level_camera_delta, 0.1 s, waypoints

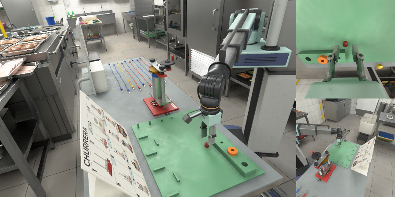R 191 513 557, 0 100 0, -33 0 94, 36. Base. Camera 568, -5 49 87, 100 9 0

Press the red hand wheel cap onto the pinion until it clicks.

R500524499501501500500 B500500500
